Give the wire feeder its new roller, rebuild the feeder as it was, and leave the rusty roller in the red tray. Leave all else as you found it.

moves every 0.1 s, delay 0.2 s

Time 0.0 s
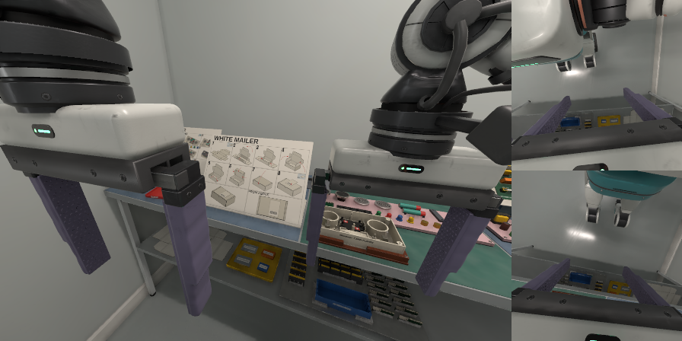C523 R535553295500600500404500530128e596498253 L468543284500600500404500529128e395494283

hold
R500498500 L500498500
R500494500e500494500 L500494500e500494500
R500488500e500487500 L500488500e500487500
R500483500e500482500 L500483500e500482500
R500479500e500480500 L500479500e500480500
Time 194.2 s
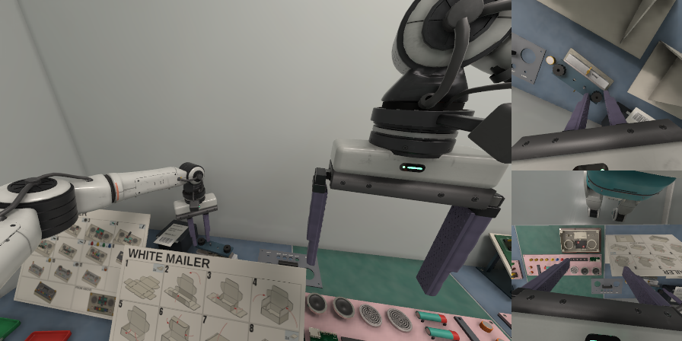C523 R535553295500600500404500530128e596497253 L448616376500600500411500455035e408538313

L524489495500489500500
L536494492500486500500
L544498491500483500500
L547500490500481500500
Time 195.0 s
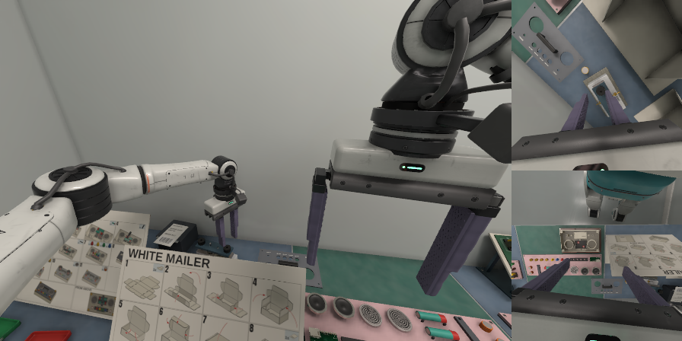C523 R535553295500600500404500530128e596497253 L479613369499600500439499420042e425536318

L523536495500483500500
L513537498500484500500
L506529500500488499500
L502518500501492499500
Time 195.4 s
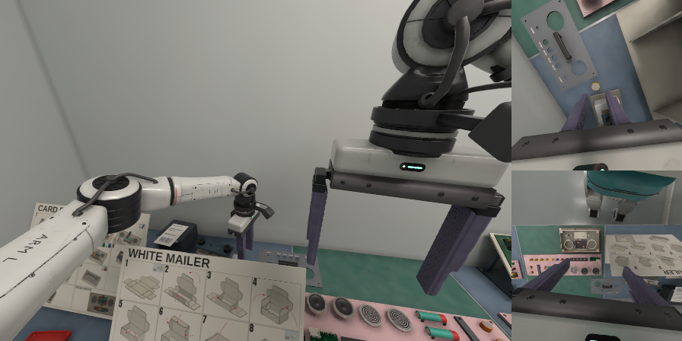C523 R535553295500600500404500530128e596497253 L490628367499600499463499407042e435543319

L500509499
hold
hold
L499500501
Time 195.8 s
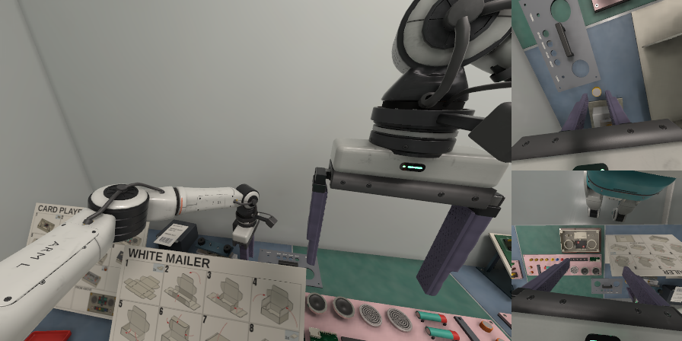C523 R535553295500600500404500530128e596497253 L490633367500600500469500405042e436546319

hold
L500500500
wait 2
L500507500
L500514500
L500519500
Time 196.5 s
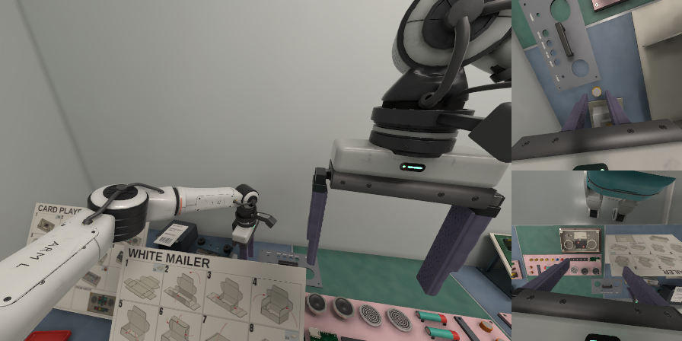C523 R535553295500600500404500530128e596497253 L490633367500600500469500405042e436546319

L501521500
L500518500
L500512500500500500460
L500506500500500500460
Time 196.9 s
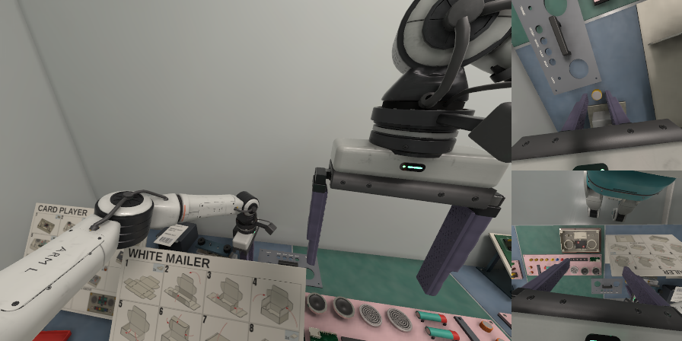C523 R535553295500600500404500530128e596497253 L490642367500600500469500405042e438551319

L500502499500500500460
L500500500
L500499501500499500475
hold
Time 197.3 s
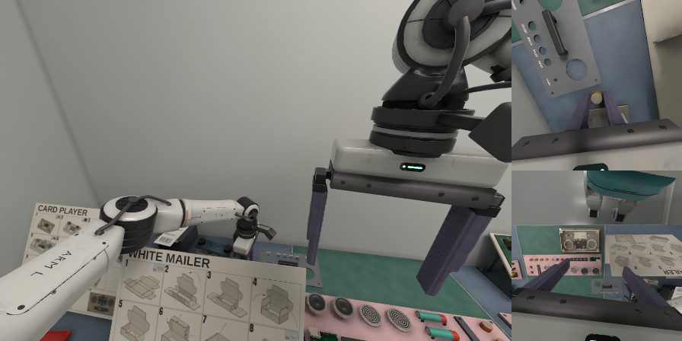C523 R535553295500600500404500530128e596497253 L490644367500600500469500405025e438552319

L500500500500500500500
hold
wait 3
L500491500
L500480500
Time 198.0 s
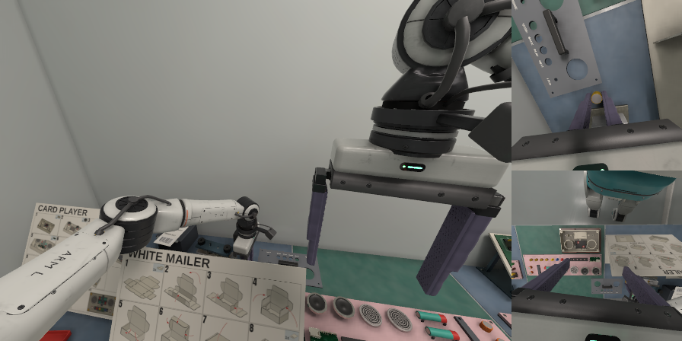C523 R535553295500600500404500530128e596497253 L490644367500600500470500405025e438552319

L500467500
L499458500
L497452500
L494451501
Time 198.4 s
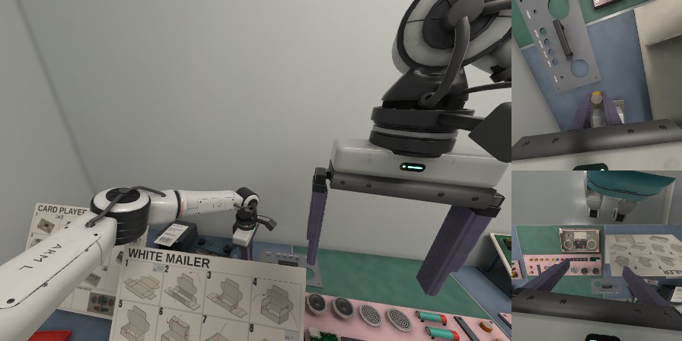C523 R535553295500600500404500530128e596497253 L490631367500600500470500405025e435545319

L490451502
L485453502e488476497
L476459504e483477495
L467466505
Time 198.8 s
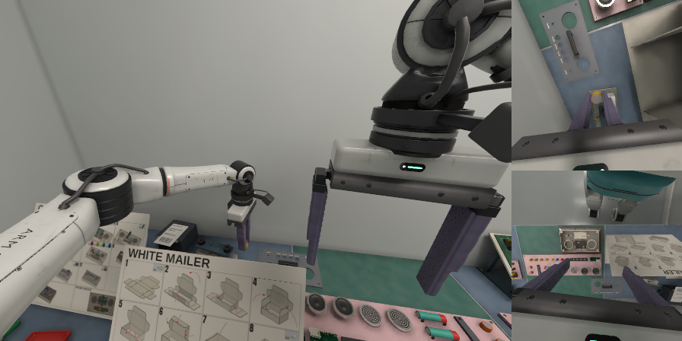C523 R535553295500600500404500530128e596497253 L486609368500600501470500405025e429534318

L459479507
L454491509
L456501508
L462506507
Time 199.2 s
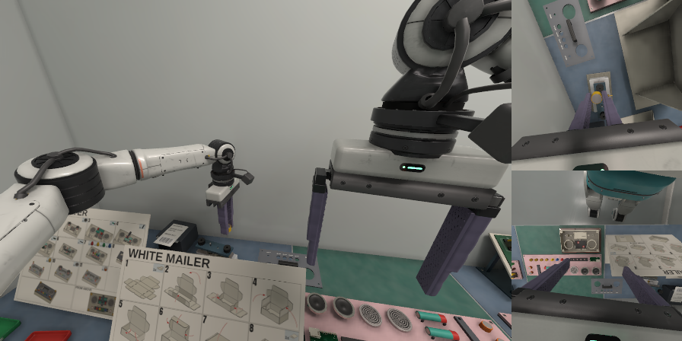C523 R535553295500600500404500530128e596497253 L468599371500600500470500405025e418529315

L476510504
L489511502
L497507501
L500503500
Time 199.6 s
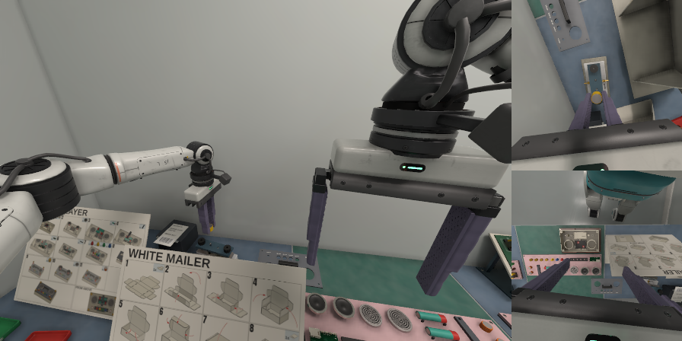C523 R535553295500600500404500530128e596497253 L457603373500600500470500405025e411532313

L500501500
hold
hold
hold
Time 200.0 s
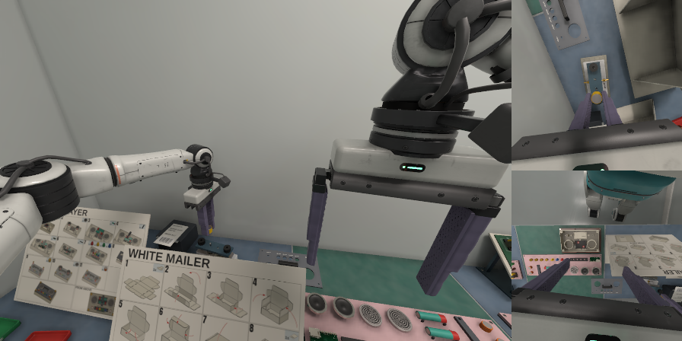C523 R535553295500600500404500530128e596497253 L457603373500600500470500405025e411532313

hold
L500507500
L501515500
L501521500
L500524500
L500521500
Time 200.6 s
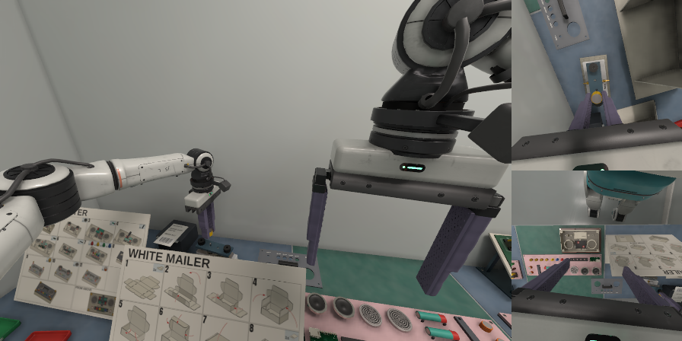C523 R535553295500600500404500530128e596497253 L457609373500600500470500405025e411534314

L500516500
L500512500
L500508500
L500504500
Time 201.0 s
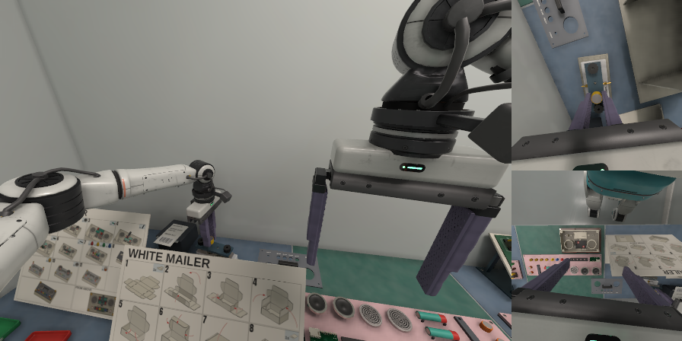C523 R535553295500600500404500530128e596497253 L457617373500600500470500405025e411538314

hold
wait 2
L500501500
L500504500
L500505500
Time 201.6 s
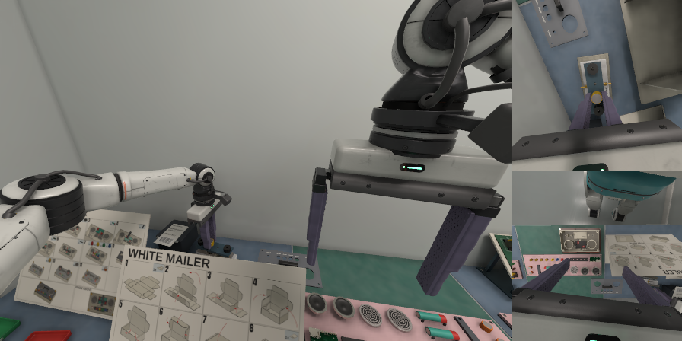C523 R535553295500600500404500530128e596497253 L457618373500600500470500405025e411538314

L500506500
L500509500
L500511500
L500513500
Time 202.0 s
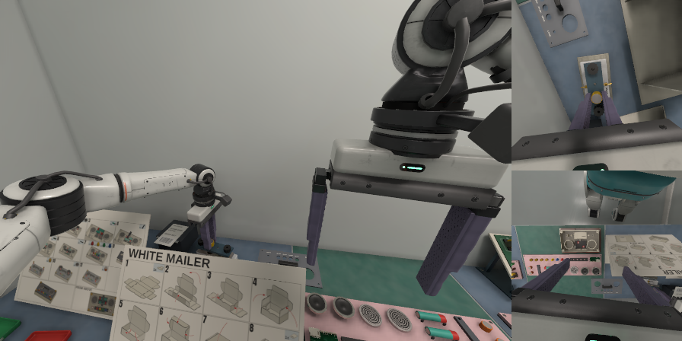C522 R535553295500600500404500530128e596497253 L457619373500600500470500405025e412539315

L500516500
L499518500
L499521500
L500503502
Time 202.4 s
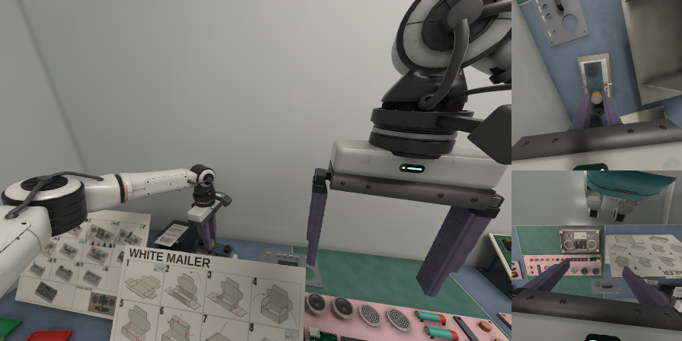C522 R535553295500600501404500530128e596498254 L457619374500600501470501405025e412539315

L500501501
hold
hold
hold
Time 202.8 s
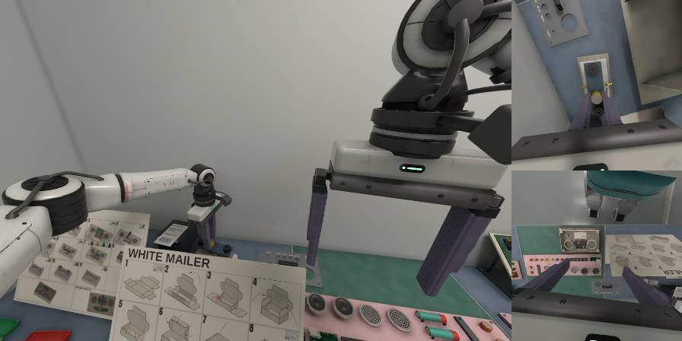C523 R535553295500600500404500530128e596497253 L457619373500600500470499405025e412539314

hold
hold
L500500500
hold
L500499500
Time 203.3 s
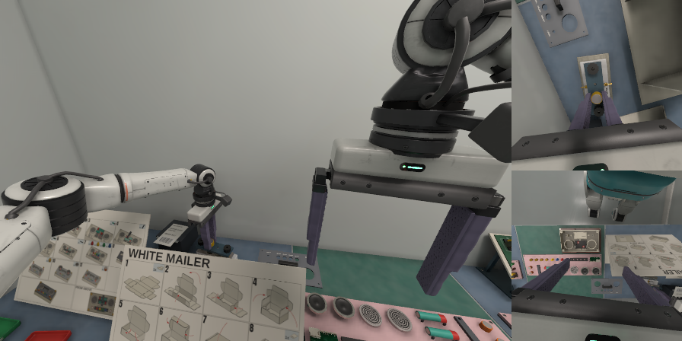C523 R535553295500600500404500530128e596497253 L457619373500600500470500405025e412539314

hold
L500499500
L500499500
hold
hold
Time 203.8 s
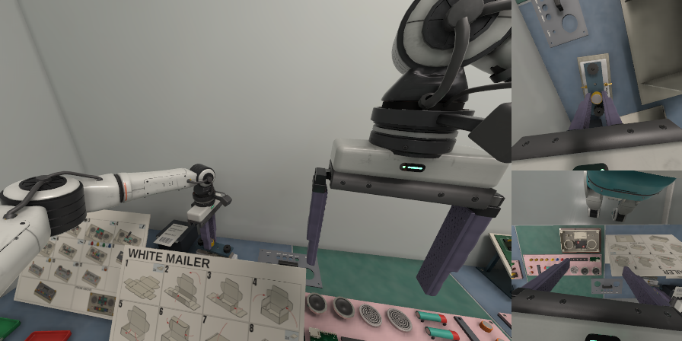C523 R535553295500600500404500530128e596497253 L457618373500600500470500405025e411539314

hold
hold
L500500500500500500511
hold
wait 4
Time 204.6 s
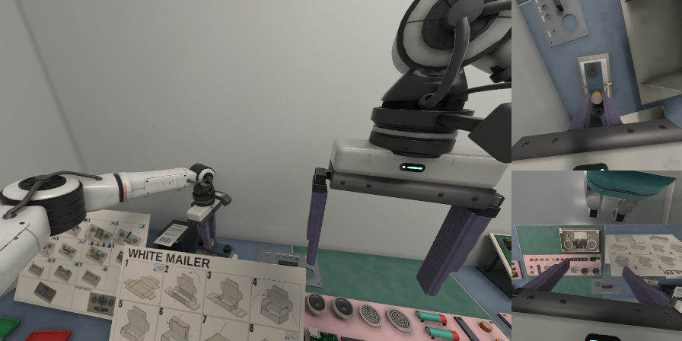C523 R535553295500600500404500530128e596497253 L457618373500600500470500405036e411539314

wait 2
L500495500
L500490500
L500489500
L500491500500500500464
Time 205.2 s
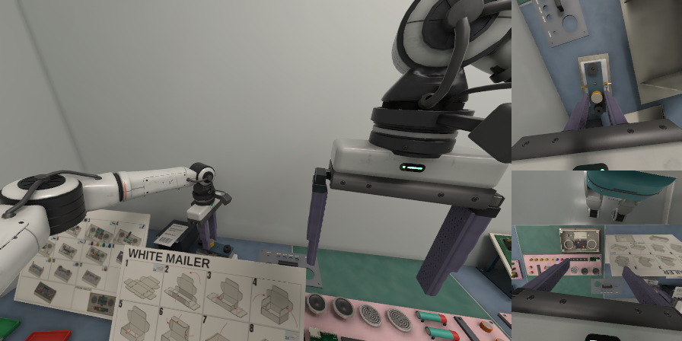C523 R535553295500600500404500530128e596497253 L457616373500600500470500405036e411538314

L500494500
hold
hold
hold
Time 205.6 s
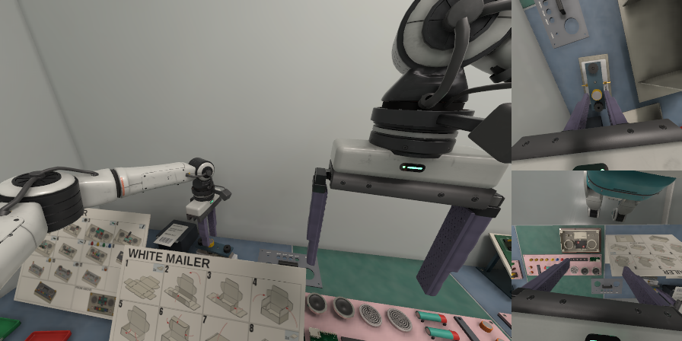C523 R535553295500600500404500530128e596497253 L457613373500600500470500405036e411537314

hold
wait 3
L500501500
L500504500
L500505500
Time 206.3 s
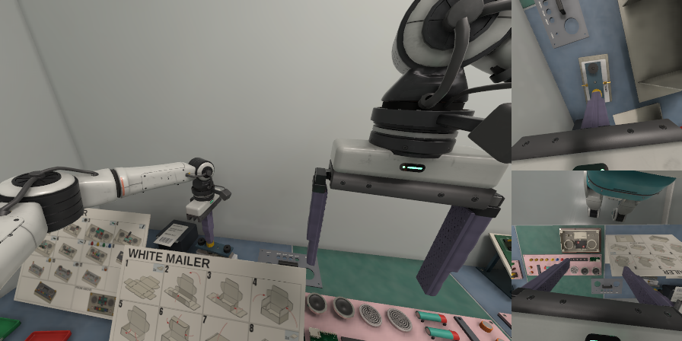C523 R535553295500600500404500530128e596497253 L457614373500600500470500405000e411537314

L500506501
L500506501
L500508500
L500511500
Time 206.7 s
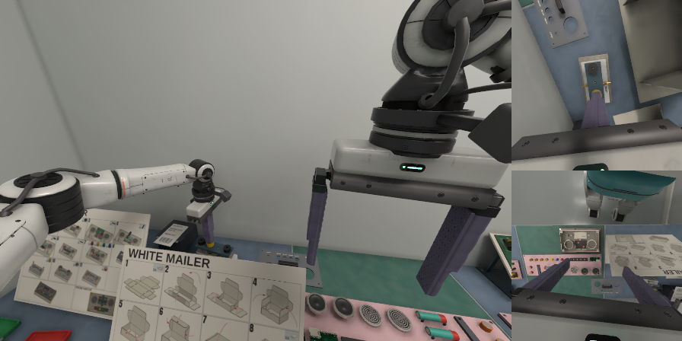C522 R535553295500600500404500530128e596497253 L457615373500600500470500405000e411538314

L500513500
L500516500
L500518500
L500520500
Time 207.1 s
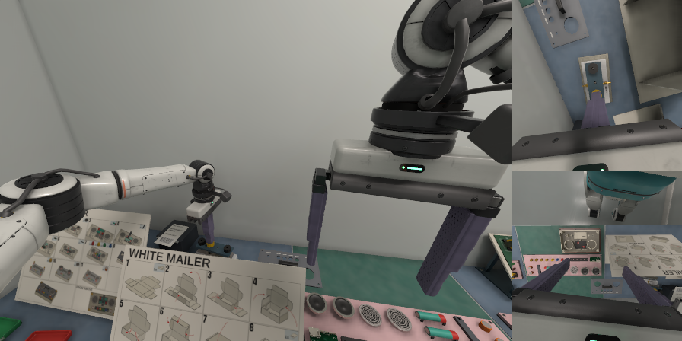C522 R535553295500600501404500530128e596498254 L457615373500600501470501405000e411538315

L500523500
L500525500
L500527501
L500503502
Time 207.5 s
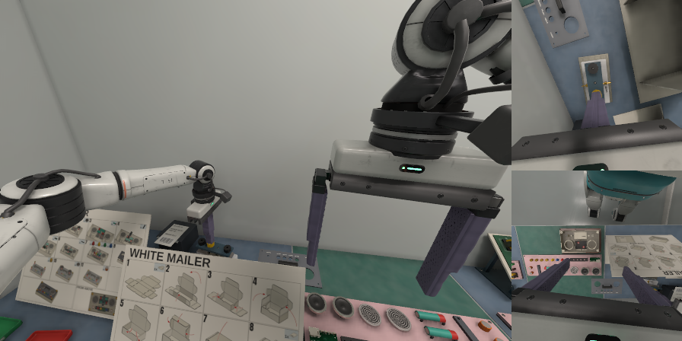C522 R535553295500600501404499530128e596498254 L457615374500600501470501405000e411538316

R500502505
hold
hold
hold
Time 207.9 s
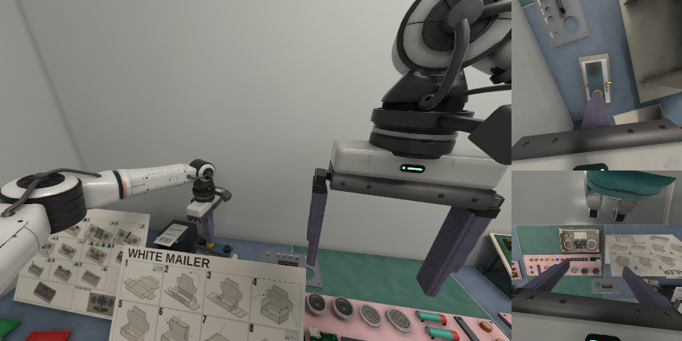C523 R535553295500600500404500530128e596497253 L457615373500600500470500405000e412538314

hold
L500501498
L500499498
L500497499
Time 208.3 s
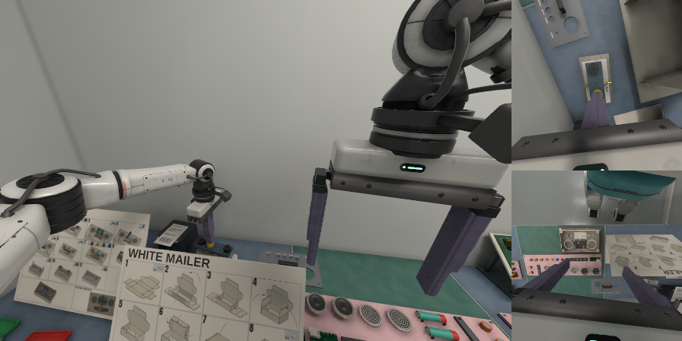C523 R535553295500600500404500530128e596497253 L457615373500600500470500405000e411538314

hold
L500498501
hold
hold
